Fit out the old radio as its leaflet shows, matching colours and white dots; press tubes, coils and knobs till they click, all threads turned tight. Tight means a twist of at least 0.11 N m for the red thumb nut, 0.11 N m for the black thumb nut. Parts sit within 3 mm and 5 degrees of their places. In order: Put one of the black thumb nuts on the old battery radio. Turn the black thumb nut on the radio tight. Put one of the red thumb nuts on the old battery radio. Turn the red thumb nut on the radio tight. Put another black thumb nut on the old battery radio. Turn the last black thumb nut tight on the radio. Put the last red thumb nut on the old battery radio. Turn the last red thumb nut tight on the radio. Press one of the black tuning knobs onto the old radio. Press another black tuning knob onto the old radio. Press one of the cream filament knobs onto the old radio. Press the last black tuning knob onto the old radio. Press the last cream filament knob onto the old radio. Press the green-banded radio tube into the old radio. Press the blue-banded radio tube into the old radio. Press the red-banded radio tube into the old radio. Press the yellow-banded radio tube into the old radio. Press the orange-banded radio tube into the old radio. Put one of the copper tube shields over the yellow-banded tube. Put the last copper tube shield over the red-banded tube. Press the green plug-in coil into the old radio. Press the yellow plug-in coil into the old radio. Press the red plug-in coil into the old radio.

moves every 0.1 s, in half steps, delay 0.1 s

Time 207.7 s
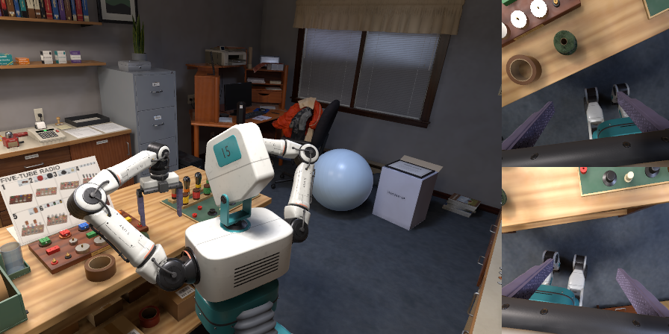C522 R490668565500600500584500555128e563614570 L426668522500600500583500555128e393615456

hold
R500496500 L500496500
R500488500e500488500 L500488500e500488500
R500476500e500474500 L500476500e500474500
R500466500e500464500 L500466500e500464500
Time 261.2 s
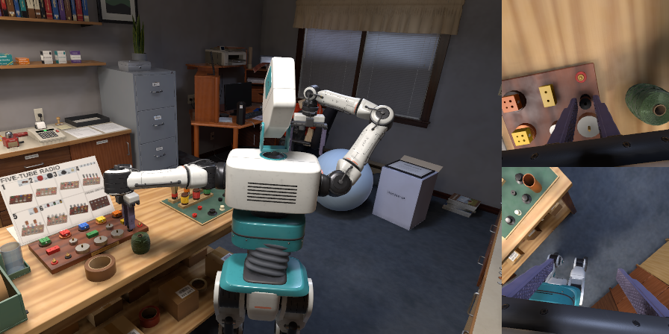C522 R568623604500600500600500494128e630571564 L375710574500600500581500441032e396622504

L500500500500416500500
L500500500500460500500
hold
hold
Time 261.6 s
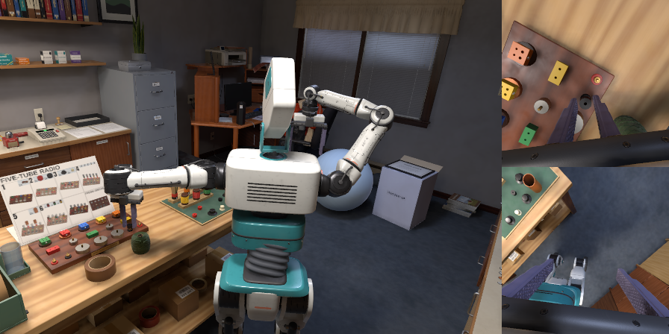C522 R568623604500600500600500494128e630571564 L375710574500600500600500496032e396622504

hold
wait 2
L500502500
hold
hold
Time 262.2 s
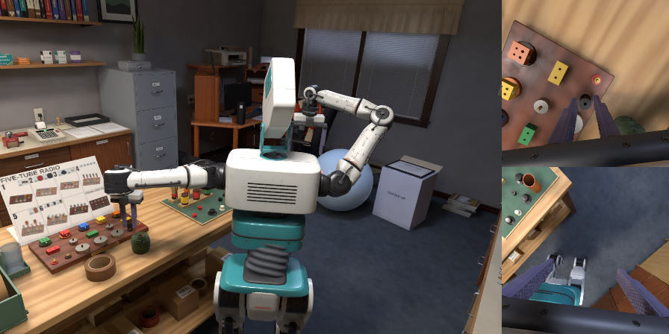C522 R568623604500600500600500494128e630571564 L375710574500600500600500496032e396622504

hold
L500500500500500500494
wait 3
L500500500500500500494
hold
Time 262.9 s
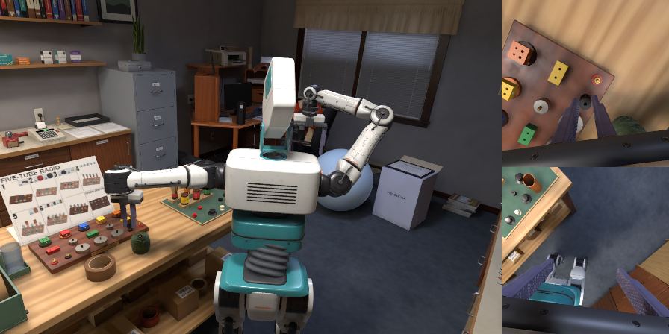C522 R568623604500600500600500494128e630571564 L375710574500600500600500496022e396622504

L500500500500500500494
hold
L500500500500524500500
L500500500500566500500e500506498
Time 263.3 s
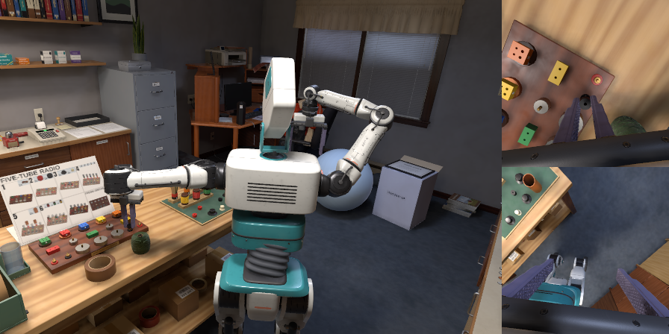C522 R568623604500600500600500494128e630571564 L375710574500600500600500493022e396622504

L500500500500594500500
L500500500500600500500
L500500500500602500500e500502500
L500500500500604500500
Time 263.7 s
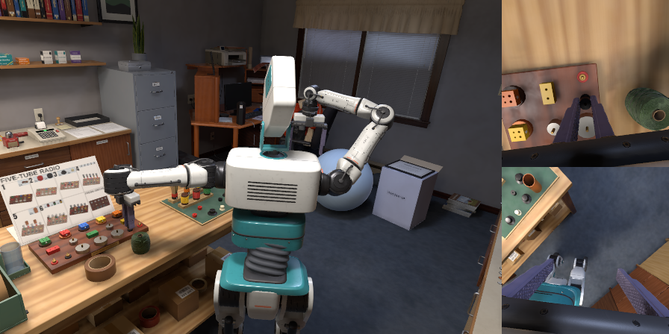C522 R568623604500600500600500494128e630570564 L375710574500600500572500431021e396622504

L500500500500602500500
L500500500500602500500e500498500
L500500500500604500500
L500500500500604500500e500502500
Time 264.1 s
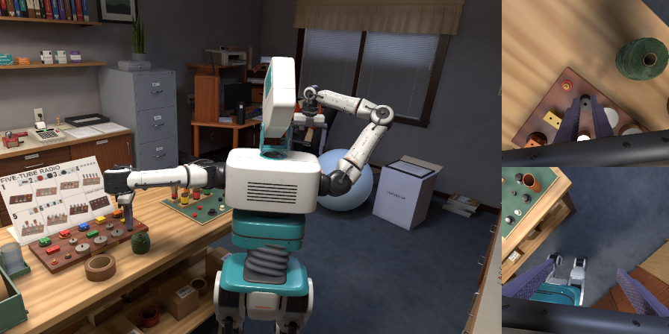C522 R568623604500600500600500494128e630570564 L375710574500600500502500400021e396622504

L500500500500602500500
L500500500500602500500e500500500
L500500500500602500500
L500500500500602500500e500500500
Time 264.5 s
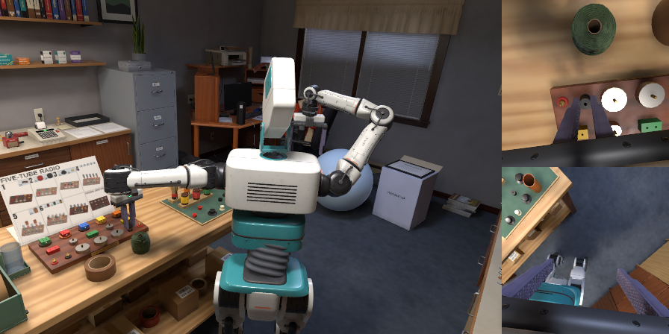C522 R568623604500600500600500494128e630571564 L375711574500600500431500428021e396622505

L500500500500604500500
L500498500500604500500e500506498
L500498500500602500500
L500498502500602500500
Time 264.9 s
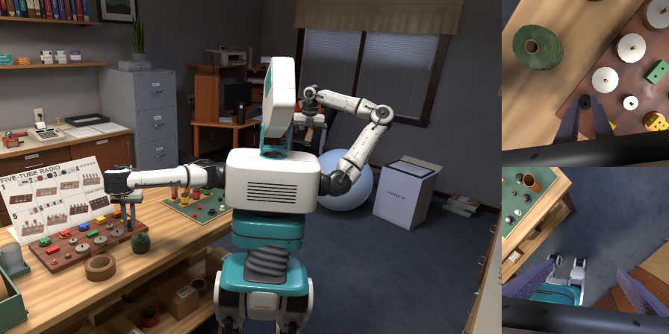C522 R568623604500600500600500494128e630570564 L375711574500600500400500498021e396622505

L500498500500604500500e500500500
L500498500500606500500
L500500500500606500500e500504500
L500500500500604500494
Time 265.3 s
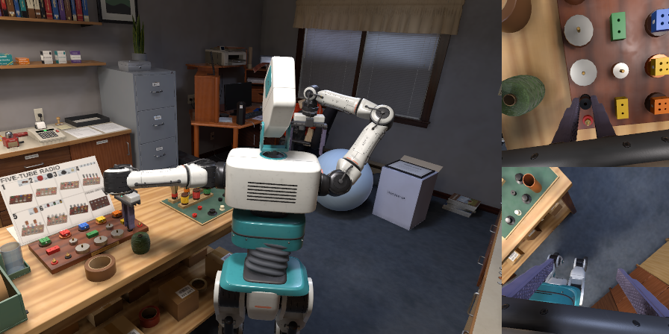C522 R568623604500600500600500494128e630570564 L375710574500600500427500569023e396621505

L500500500500580500500
L500500500500540500500
hold
hold
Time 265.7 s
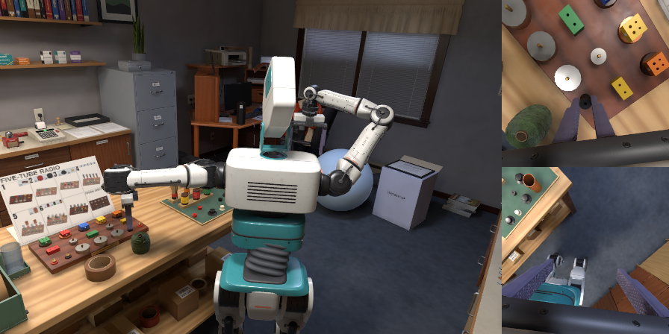C522 R568623604500600500600500494128e630570564 L375710574500600500466500594023e396621505

L500500500500502500504
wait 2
L500500500500530500500
L500500500500554500500e500502500
L500500500500540500500
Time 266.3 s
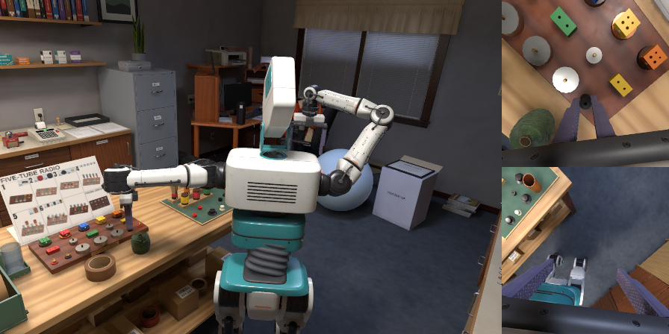C522 R568623604500600500600500494128e630570564 L375710574500600500480500598023e396621505

hold
hold
L500500500500500500516
hold
hold
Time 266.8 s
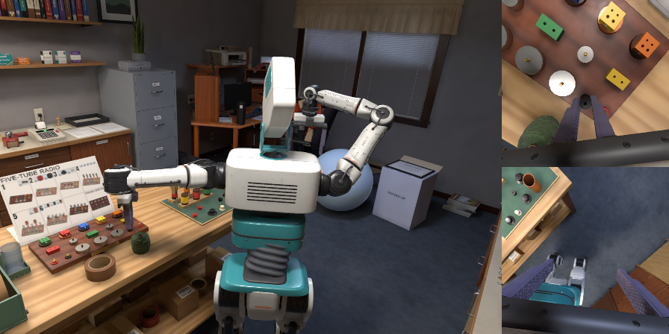C522 R568623604500600500600500494128e630570564 L375710574500600500491500600023e396621505

hold
hold
hold
L500496500
L502474502
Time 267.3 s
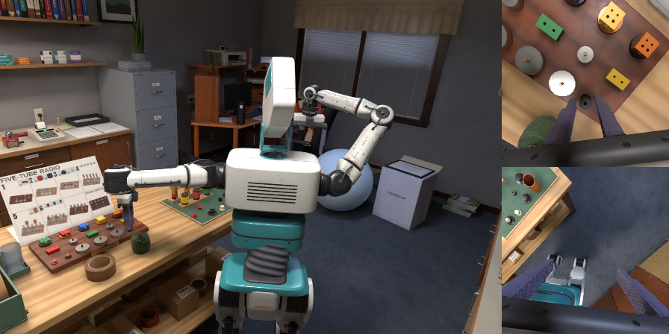C522 R568623604500600500600500494128e630570564 L375710574500600500491500600039e396621505

L509454507500496500500
L528456524500486500500e497500508
L546470542500474500500e490508521
L557486553500468500500
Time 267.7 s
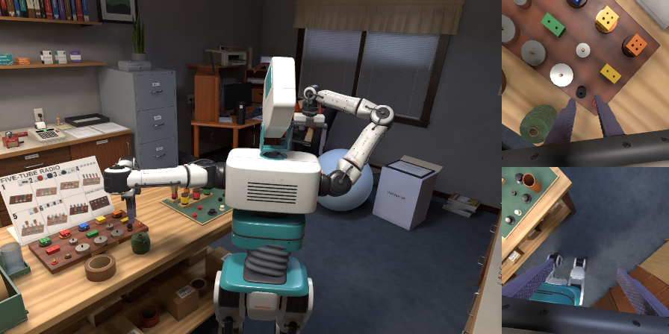C522 R568623604500600500600500494128e630570564 L380702577500600500484500599039e396621505

L564496558500466498500
L566500558500466498500
L566500558500466500500
L565500556500466500500
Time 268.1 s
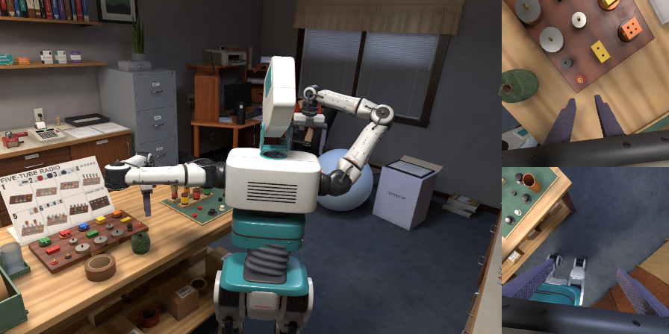C522 R568623604500600500600500494128e630570564 L394701590500600500459500591039e392622514

L566502558500464500500
L566502558500464500500
L566500558502466500500
L566500558502466500500
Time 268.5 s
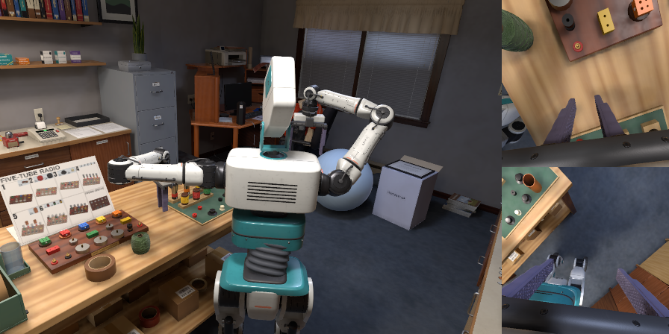C522 R568623604500600500600500494128e630570564 L408701603500600499436500577039e389623529

L563500556502464498500
L564500558502464498500
L566500558500466500500
L566500558500466500500
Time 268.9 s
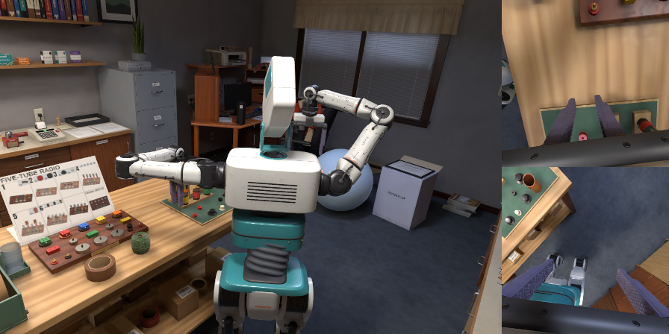C522 R568623604500600500600500494128e630570564 L423701616500600500418500557039e389626546

L564500558500464500500
L564500558502464500500
L563502556502466500500e529502576
L559516549502470500500
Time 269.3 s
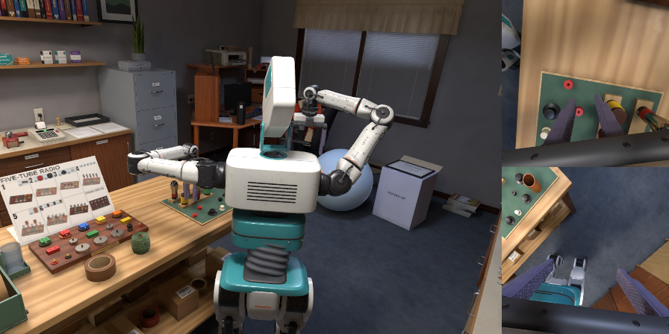C522 R568623604500600500600500494128e630570564 L437701628500600500406500533039e394629565

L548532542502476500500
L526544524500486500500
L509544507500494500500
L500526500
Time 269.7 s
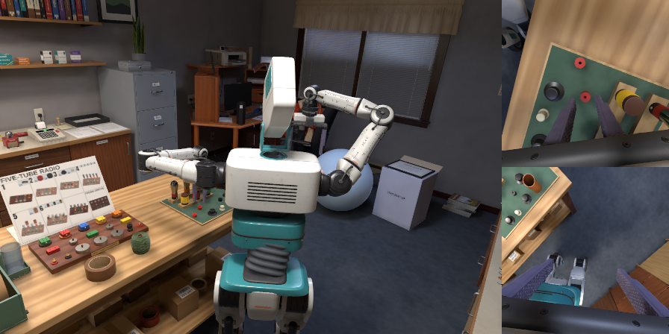C522 R568623604500600500600500494128e630570564 L445709636500600499402500519039e400631577

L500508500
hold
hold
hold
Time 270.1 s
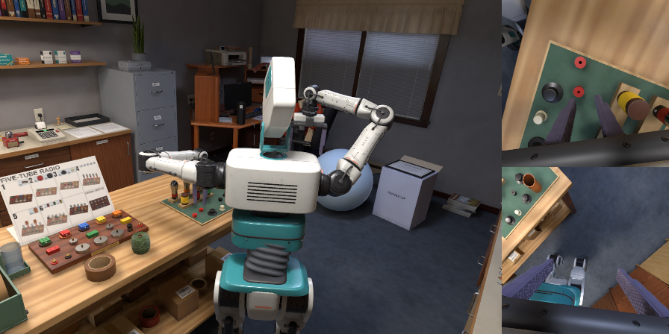C522 R568623604500600500600500494128e630570564 L446711636500600500402500518039e400632577

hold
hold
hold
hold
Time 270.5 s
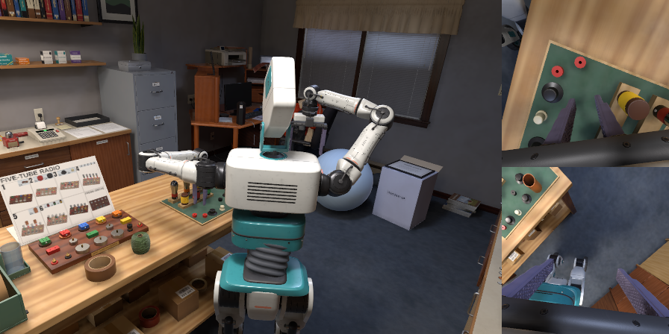C522 R568623604500600500600500494128e630570564 L446711636500600500402500518039e400632577

hold
L503480492
L508462481
L522470456500496500500
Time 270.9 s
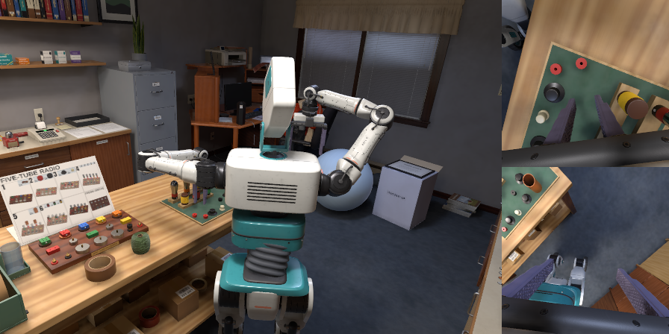C522 R568623604500600500600500494128e630570564 L446708635500600500402500518039e400631576

L534490431500494500500
L537502422500494500500
L534512429500494500500
L522524454498496498500
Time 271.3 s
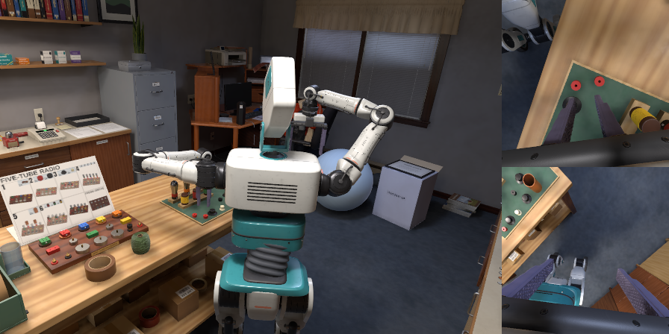C522 R568623604500600500600500494128e630570564 L453706620500600501401499514039e397630571

L510532479498498498500
L503524494
hold
hold
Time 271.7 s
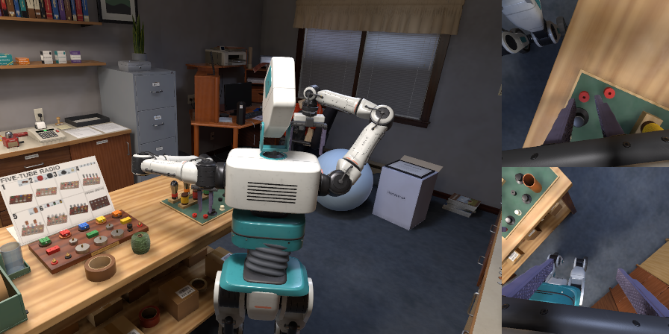C522 R568623604500600500600500494128e630570564 L455711616500600500401500513039e397632570

hold
L502516496
L503534492
L501536494
L500528498
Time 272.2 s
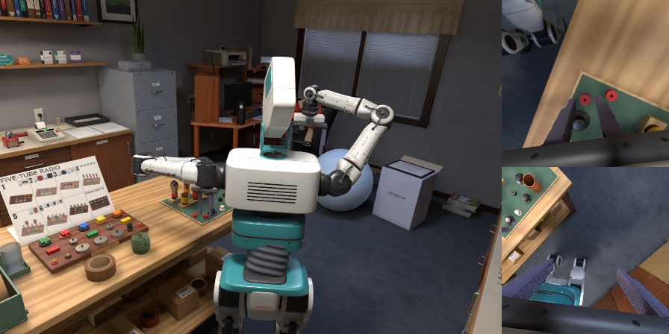C522 R568623604500600500600500494128e630570564 L456715615500600500401500513039e397633570

L500516500
hold
hold
hold
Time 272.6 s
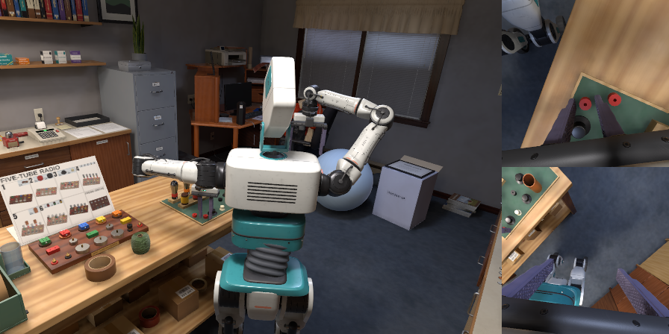C522 R568623604500600500600500494128e630570564 L456718615500600500401500513039e397634570

L500500500500500500461
hold
hold
hold
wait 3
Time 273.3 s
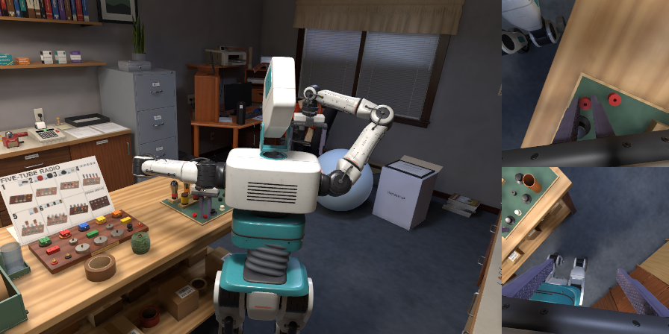C522 R568623604500600500600500494128e630570564 L456719615500600500401500513022e397634570

hold
L500484500
L500458500
L494436497500494500500
L481424492500486500500
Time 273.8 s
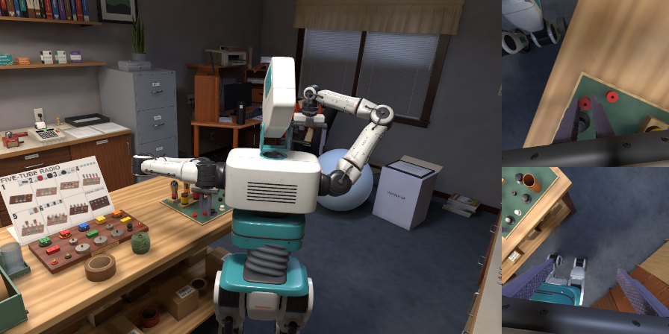C522 R568623604500600500600500494128e630570564 L456712614500600500401500512022e397633570

L467438487498478500500
L456466480498470500500
L450488479498464500500
L450498477500464500500
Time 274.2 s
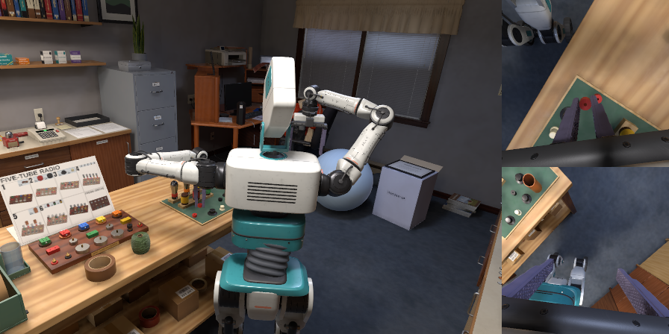C522 R568623604500600500600500494128e630570564 L448701611500600500400501493022e393629561

L450500479500464502500
L448500479500464502500
L448498479500464500500
L450498479500464500500
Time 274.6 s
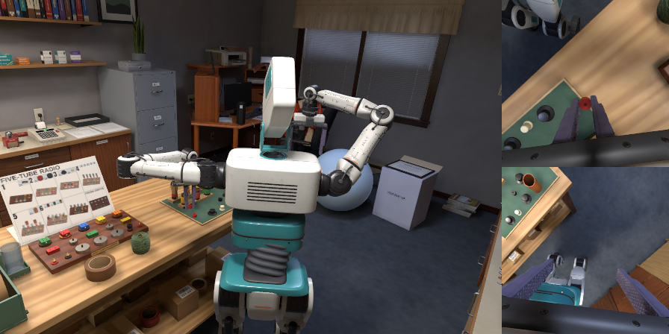C522 R568623604500600500600500494128e630570564 L436701606500600500406500466022e390627549

L450500477498464502500
L450500477498464500500
L448500479500464500500e499496450
L448500479500462500500e499498450
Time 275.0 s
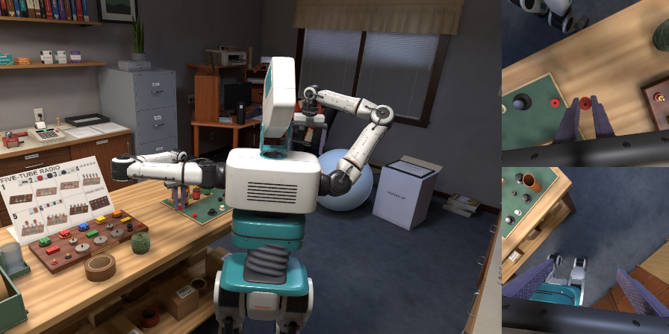C522 R568623604500600500600500494128e630570564 L425701601500600500419500441022e389624537

L450498477500464502500e502498454
L450498477500464502500
L450500479498464500500
L450500479498464500500
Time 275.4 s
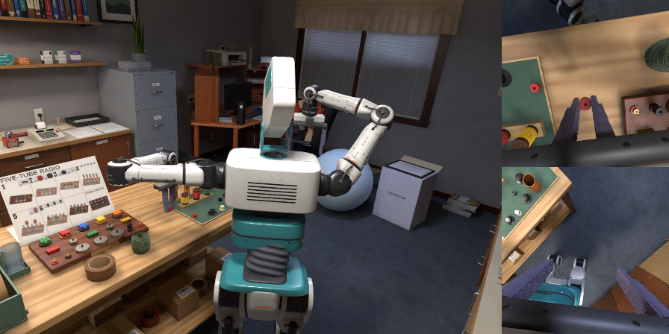C522 R568623604500600500600500494128e630570564 L414701596500600500439500421022e389624527

L448500479500464502500
L448498477500464500500
L450498477500464500500
L450500479500464500500
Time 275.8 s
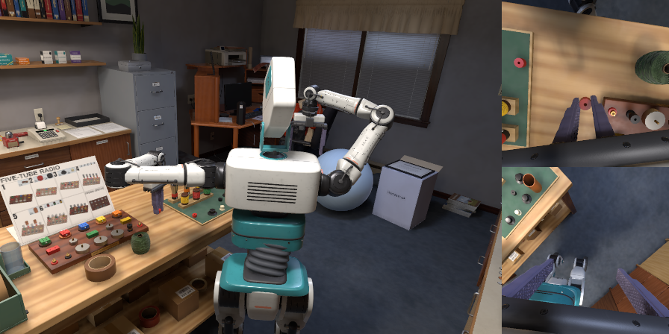C522 R568623604500600500600500494128e630570564 L402700591500600500463500407022e391622519

L450500479500464502500e507504471
L450498477500464502500e508504475
L450500479500464500500
L450504479500464500500
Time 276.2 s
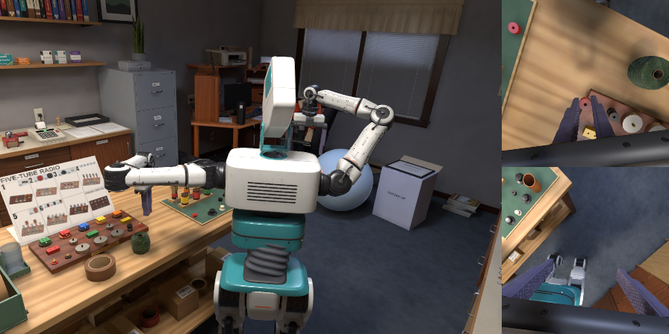C522 R568623604500600500600500494128e630570564 L391700586500600500491500400022e393622513

L460516484500472502500
L477530490500484502500
L489530495500494500500
L496516498500498500500
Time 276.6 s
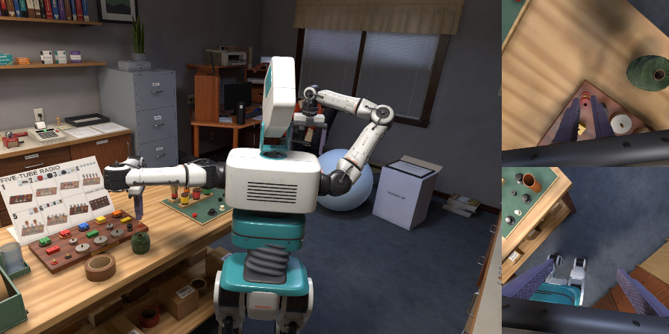C522 R568623604500600500600500494128e630570564 L384705583500600500509500400022e393621510

hold
hold
L500508500
L500516500
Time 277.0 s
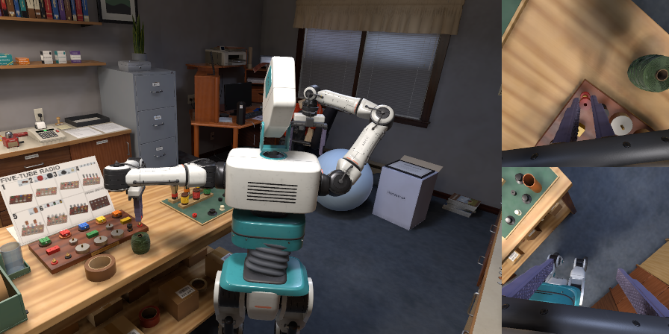C522 R568623604500600500600500494128e630570564 L383706583500600500509500400022e393621511

L500516502
L500512502
L500510500
L500510500
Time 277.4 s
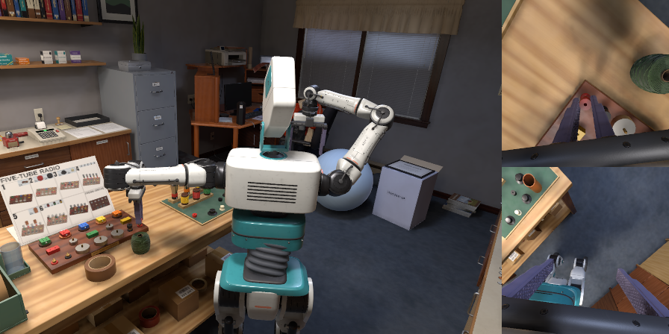C522 R568623604500600500600500494128e630570564 L383709583500600500509500400022e393621512

hold
hold
hold
L500502500500546500500e500506500
L500502500500590500500
